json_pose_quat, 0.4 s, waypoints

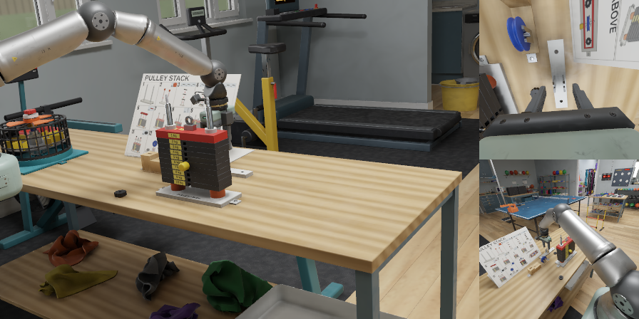R 674 -241 856, 0 -1 -100, 100 2 0, 52. Base. Camera -536 -1310 1294, 74 61 -28, 61 -78 -9
{"arm": {"position": [0.674, -0.241, 0.856], "rotation": [0.002, 0.700, 0.714, -0.002], "gripper": 0.052}, "base": [0.000, 0.000, 0.000]}

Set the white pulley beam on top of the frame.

{"arm": {"position": [0.674, -0.242, 0.794], "rotation": [0.000, 0.699, 0.715, 0.001]}}
